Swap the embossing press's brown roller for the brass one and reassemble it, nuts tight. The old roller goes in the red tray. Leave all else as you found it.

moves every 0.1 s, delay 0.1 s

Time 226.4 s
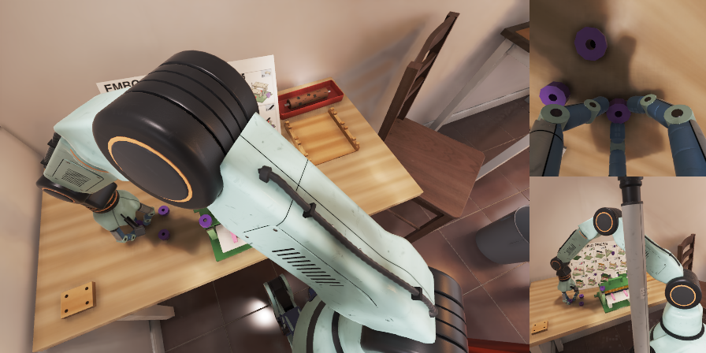C559 R417655307500600500408500462023t500481646i517510646m483510646e484539287 E478560

Rt500507497i490494495m509495496
Ri489493494m510495495
R500494500t500508497m511495495
R500488500
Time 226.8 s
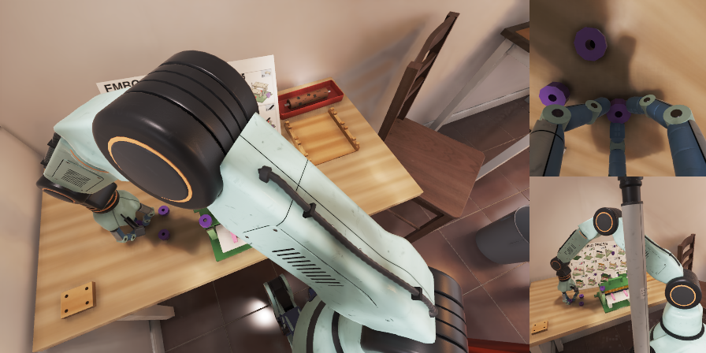C559 R417655307500600500408500462022t500482646i517510646m483509646e484539287 E478560

R500481500t500508496
R500479500t500509496i488493494
R500485500m512494494
hold
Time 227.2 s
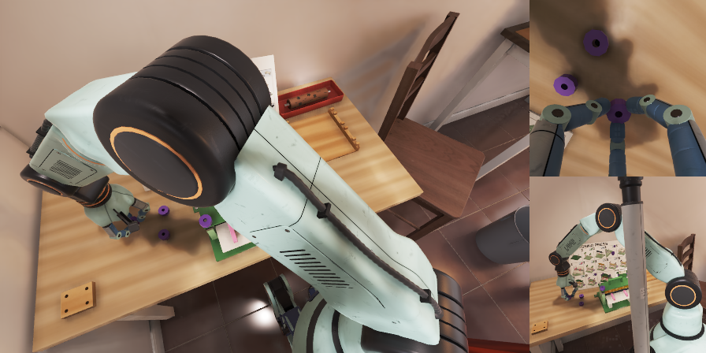C559 R417647307500600500408500462021t500482646i517510646m483509646e487536286 E478560

hold
hold
R519487503500479500500t500509496i487493493
R538474505500458500500m513494494
R546467506500450500500t500510495i486492492m514493493
